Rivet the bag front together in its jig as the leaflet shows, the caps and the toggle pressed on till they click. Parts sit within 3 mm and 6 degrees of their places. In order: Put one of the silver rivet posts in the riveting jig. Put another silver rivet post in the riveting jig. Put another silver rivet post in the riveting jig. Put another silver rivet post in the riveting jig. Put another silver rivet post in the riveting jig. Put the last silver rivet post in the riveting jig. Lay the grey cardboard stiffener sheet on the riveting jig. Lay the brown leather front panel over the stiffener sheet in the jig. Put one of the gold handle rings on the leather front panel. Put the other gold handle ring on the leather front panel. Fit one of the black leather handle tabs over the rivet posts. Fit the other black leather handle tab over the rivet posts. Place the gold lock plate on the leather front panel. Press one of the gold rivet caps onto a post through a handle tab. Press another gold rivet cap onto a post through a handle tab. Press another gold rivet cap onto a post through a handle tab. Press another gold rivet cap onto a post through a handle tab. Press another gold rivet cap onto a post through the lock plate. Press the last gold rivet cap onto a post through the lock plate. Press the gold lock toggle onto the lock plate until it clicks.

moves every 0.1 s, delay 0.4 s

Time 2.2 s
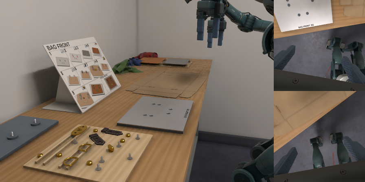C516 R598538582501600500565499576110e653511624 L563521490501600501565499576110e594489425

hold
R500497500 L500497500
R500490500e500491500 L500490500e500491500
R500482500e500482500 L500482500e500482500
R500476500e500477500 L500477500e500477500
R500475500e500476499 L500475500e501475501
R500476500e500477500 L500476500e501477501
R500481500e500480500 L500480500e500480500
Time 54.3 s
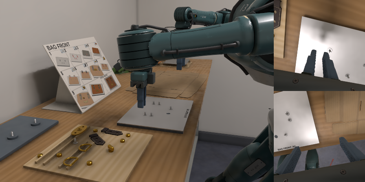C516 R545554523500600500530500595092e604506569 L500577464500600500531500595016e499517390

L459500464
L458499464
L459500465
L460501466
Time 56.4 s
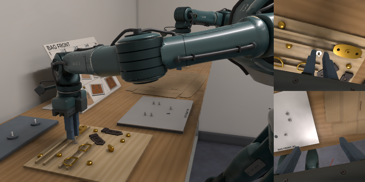C516 R545554523500600500530500595092e604506569 L451586422500600500531500595016e500518366

hold
L500500500500500500484
hold
hold
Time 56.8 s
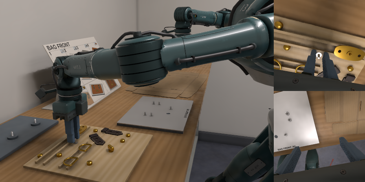C516 R545554523500600500530500595092e604506569 L451588422500600500531500595016e500519366

hold
hold
hold
hold
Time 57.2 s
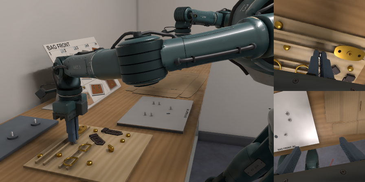C516 R545554523500600500530500595092e604506569 L451588422500600500531500595005e500519366

hold
L500492500
L500484501
L504475504
L510472508
L523478517e499489498
L534490525e499493501
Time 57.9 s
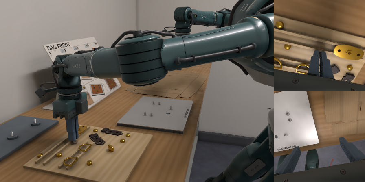C516 R545554523500600500530500595092e604506569 L451586422500600500531500595004e500519366

L541498530e498498506
L542500532e498501509
L543500532e498502511
L542500531e497501516
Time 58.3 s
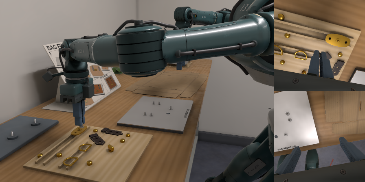C516 R545554523500600500530500595092e604505569 L458576427499600500531500595004e500514365

L542500531
L541500531
L542500531
L542500531
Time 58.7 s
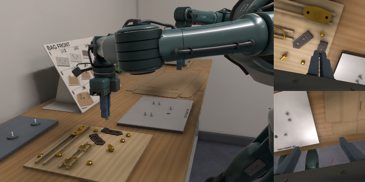C516 R545554523500600500530500595092e604506569 L476576440500600500531500595005e499514368

L542500531
L543500532e500500532
L542500531
L542500531
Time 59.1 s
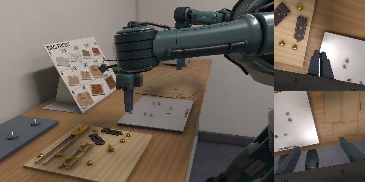C516 R545554523500600500530500595092e604506569 L494576453500600500531500595005e498515377

L540501529
L536504527
L527511520
L517518513
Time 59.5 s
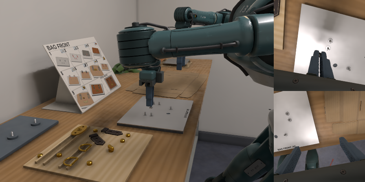C516 R545554523500600500530500595092e604506569 L512576466500600500531500595005e498516390

L508520506
L503517502
L500509500
hold
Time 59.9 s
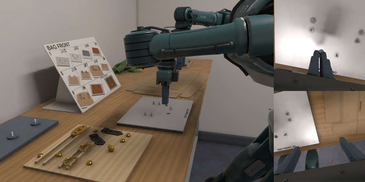C516 R545554523500600500530500595092e604506569 L526579476500600500531500595005e501519404

hold
L500500500
hold
L500502500
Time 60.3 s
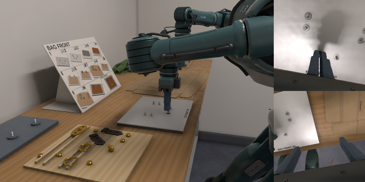C516 R545554523500600500530500595092e604506569 L527585477500600500531500595005e503523406

L500504500
L500504500
L500503500
L500503500
L500503500
hold
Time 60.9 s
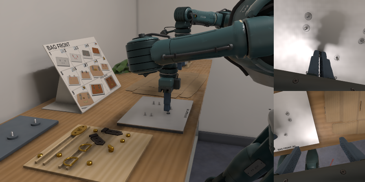C516 R545554523500600500530500595092e604506569 L527586477500600500531500595005e503523406

hold
L500501500500500500514
L500501500500500500507
hold
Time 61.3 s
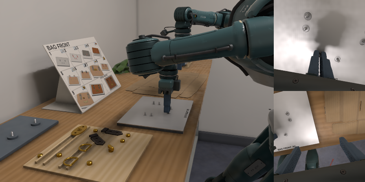C516 R545554523500600500530500595092e604506569 L527587477500600500531500595005e503524406

hold
L501496500
L501489500
R493502501 L500481500e498487500
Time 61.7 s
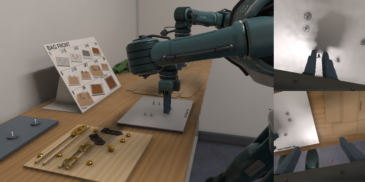C516 R545554523500600500530500595092e604506569 L527587477500600500531500595012e503524406

R480506503500499501500 L499474500
R467510504499496501500 L493471502501499500540
R457512506498494500500 L482470506503498499540
R451513507497492501500 L469476510503497499540
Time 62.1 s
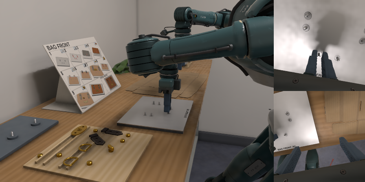C516 R545554523500600500530500595092e604506569 L527585477500600500531500595012e503523406

R449514506497491501500 L459488513503497499540
R450514506497491501500e465505489 L455498514503497499540
R449514507497492501500e465504487 L453501514503497499540
R450514507497492501500e465504485 L454501514503497499540
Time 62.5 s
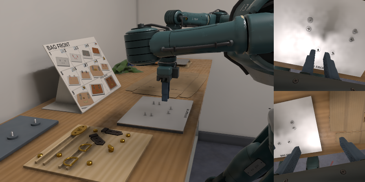C516 R533557525500600498525502597092e595507568 L524574478501600502530498596025e501517405

R452514506497492501500 L457501514503497500500e503499510
R457511506497493501500 L462500512503498500500
R463510505498494501500 L467499510503498500500
R470509504498495501500 L474501508
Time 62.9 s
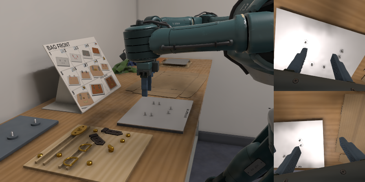C516 R511563528500600493513507599092e579509563 L505570484502600506525493597061e501515405

R477506503499496501500 L480500507501499500500
R485504502 L487500505501499501500
L494500502
hold
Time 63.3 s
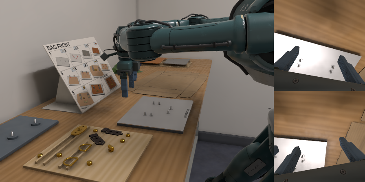C516 R493569530501599489502511599092e565511556 L489570489503599510521489597092e503515410

L500500500500500500500
hold
hold
B500499500
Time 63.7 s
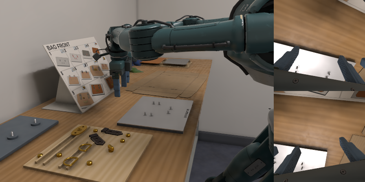C516 R487571531501599488499512599092e560513552 L483570491502599512520488597092e504515413

B500497500
B500494499
B500491499
B500488498
B500485498
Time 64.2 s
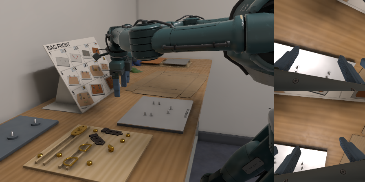C516 R487571531500599488499512599092e560513552 L483570491502599512520488597092e504515413

B501483498
B501480498
B500477497
B500474497
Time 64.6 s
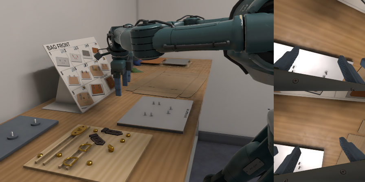C516 R488571535500599488499512599092e561513555 L484570495502599512521488597092e505515417

B500472496
R499500500 B501470496
B501468496
B501466496
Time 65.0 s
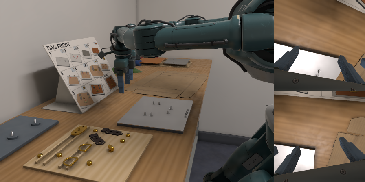C516 R491571544500599488500512599092e565513564 L486571504503599512521488597092e507515425

B500464496
B500463495
B500462495
B501461495
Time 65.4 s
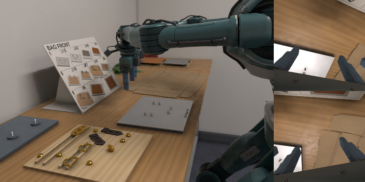C516 R496571557500599488501512599092e569513576 L491570518503599512522488597092e511515439

B501460495
B501459495
B500459495
B500459495
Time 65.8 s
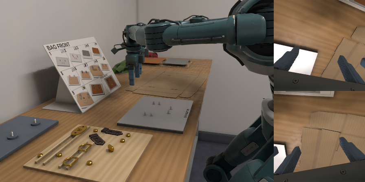C516 R502570574500599488502512599092e576513592 L497570534503599512524488596092e515515455

L500500499 B500459495
B501460495
B501461495
B501462495
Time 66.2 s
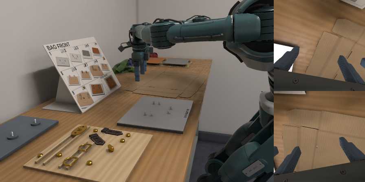C516 R509571592500599488504512599092e583513608 L503571552503599512525488596092e521515473

B500463496
B500464496
B501466496
B501467496
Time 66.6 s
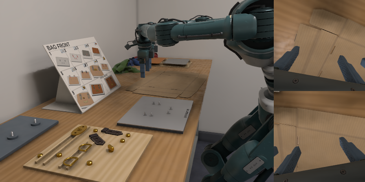C516 R516571610500599488505512599092e591513625 L510571570503599512527488596092e526515490

B500470496
B500472496
B500474497
B501476497
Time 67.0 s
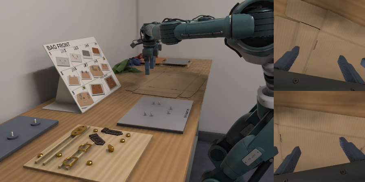C516 R523570625499599488507512599092e598513640 L516570586503599512528488595092e531515506

B501479497
B500481497
B500484498
B500488499
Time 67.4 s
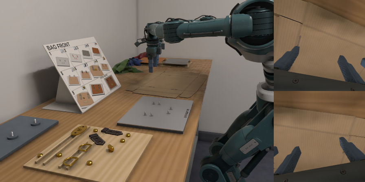C516 R528570638499599488508512599092e603513652 L521570598503599512529488595092e536515518

R500500500 B500491499
B500494499
B500496500
hold
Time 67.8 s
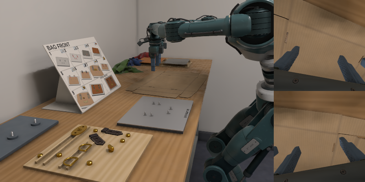C516 R532570647499599488508512599092e607513660 L525570607504599512530488595092e538515527

B501497500
B501494499
B501491498
B501488498
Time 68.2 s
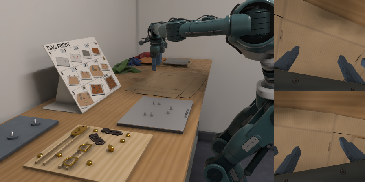C516 R534570649499599488509512599092e609513662 L526570610504599512530488595092e540515530

B502485498
B503482498
B503479497
B503476497
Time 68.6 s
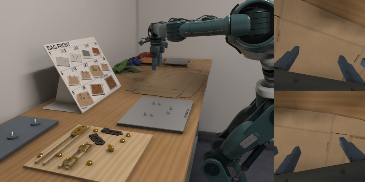C516 R534571652499599488509512599092e610513665 L526571612504599512530488595092e540515532

B503474497
B503472496
B504470495
B504468495
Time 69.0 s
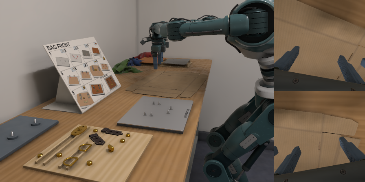C516 R537570660499599488510512599092e612513672 L529571620504599512531488594092e542515540

B504466496
B504464496
B505463495
B505462495
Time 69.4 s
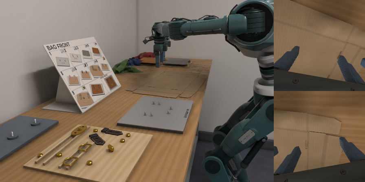C516 R542570672499599488511512599092e617513684 L533570633504599512532488594092e545515553

B505461495
B505460494
B505460494
B505459494
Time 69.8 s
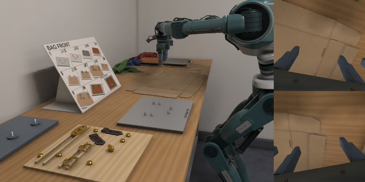C516 R548570688499599488512512599092e623513699 L539570649504599511533488594092e550515568

B505460495
B505460495
B505460495
B505461495
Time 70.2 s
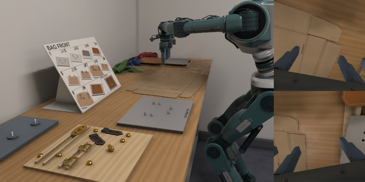C516 R555570706499599488514512598092e631513715 L545571667504599511535488593092e555515586

B504462495
B504464495
B504465495
B504466495
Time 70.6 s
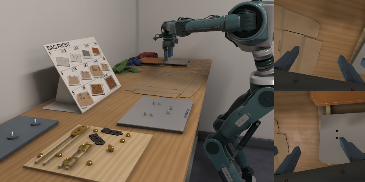C516 R562570724498599488515512598092e638513732 L552571685504599511536488593092e560515604

B504468496
B504470496
B504473496
B503475496
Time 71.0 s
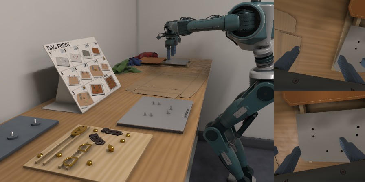C516 R570570740498599488517512598092e645513747 L559570702504599511537488592092e566515621

B503478497
B502480498
B502483498
B502486498
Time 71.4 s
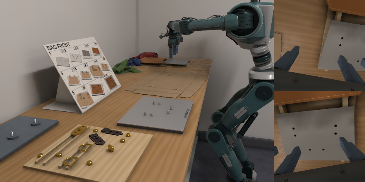C516 R575571754498599488518512598092e651513760 L564571715505599511538488592092e570515634

B502489498
B501492499
B501495499
hold
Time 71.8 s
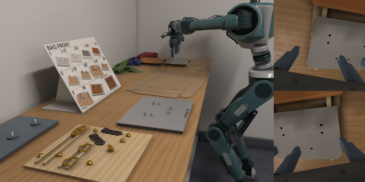C516 R580571763498599488519512598092e656513768 L568571724505599511539488591092e573515643

hold
hold
hold
hold
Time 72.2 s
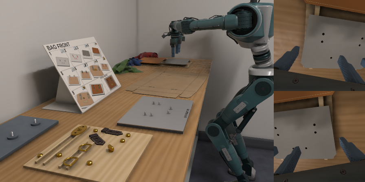C516 R581570767498599488519512597092e657513772 L569570728505599511540488591092e575515647

R503510498 L504509498
R507519495 L507519496500501500500
R506523496500501499500 L506524496
R503521498 L503521498501501500500
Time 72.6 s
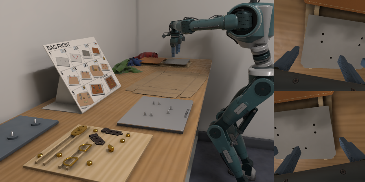C516 R581570767498599488519512597092e657513772 L569571728505599511540488591092e575515647

R501520499 L501519499
R501516499 L500515500
R500512500 L500512500
R500508500 L500508500
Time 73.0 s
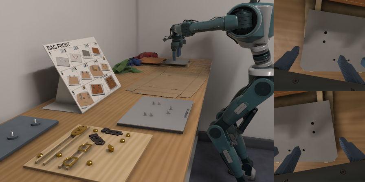C516 R583578765499599488520512597092e659515772 L572578727505599511541488591092e574519646

R500505500 L500505500
hold
hold
R500500500500500500474 L500500500500500500474
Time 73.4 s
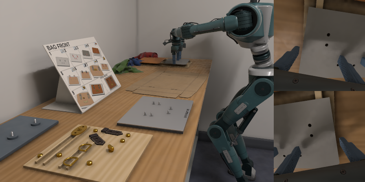C516 R584584765499599488520512597092e659518772 L572584727505599512541487590092e575522645

hold
hold
hold
hold
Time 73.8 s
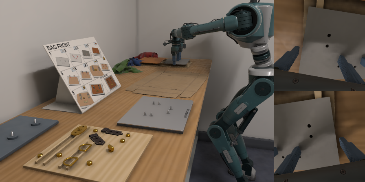C516 R584585765499599488520512597092e658519771 L572585727505599512541487590091e575523645

hold
hold
hold
R498489494 L503489504
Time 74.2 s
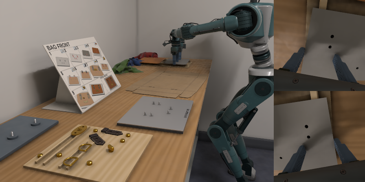C516 R584585767499599490521510597067e659519772 L571585726505599510541489591067e575523645

R498479493498500501500 L503478504502501499500
R500468488498501501500 L503467499502502499500
R502464480499502501500 L503463492502503499500e489482489
R504473466499503500500 L505473479502504500500e483484475
R506486454498503500500 L507485466502504500500e480493463
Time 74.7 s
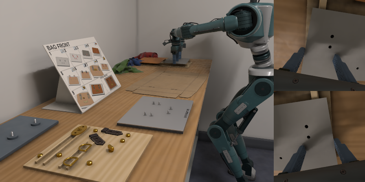C516 R584583767499599490521510597067e659518772 L571583726504599510541489591067e575523645

R508495447497503501500 L508495459502504499500e481501456
R508498446498503501500 L508497459502504498500
R509500446498503500500 L508499459501504499500
R508499445497502500500 L508499458501504499500
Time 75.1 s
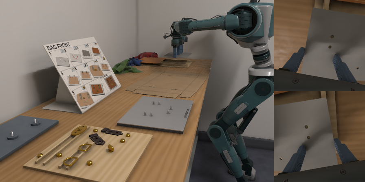C516 R586571758499600491525509596068e661513773 L572571718504599510545489589067e570516639

R508499446497502501500 L508498459502504499500
R509499445498503501500 L509498458502504499500
R509499446498503501500 L509499459501504499500
R509499446497503501500 L508499459501504499500e500496457
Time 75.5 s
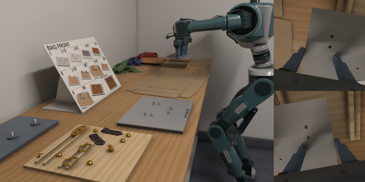C516 R590571739499600491530509595068e660513773 L573571699505599510549489587067e563516621

R508499449497503501500e481501488 L508499462502504498500
R507499454e480497487 L507498466502504498500
R504498462498501501500e483500488 L506498474
R503499471497501501500e487504489 L506499482501502499500
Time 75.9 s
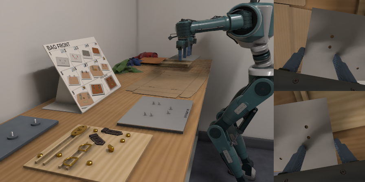C516 R594571718498600491535509593068e655514770 L576571680505599509553490584067e561517602

R501499482497501501500e493502494 L505499492
R499499490 L504500500502501499500
L503499504
hold
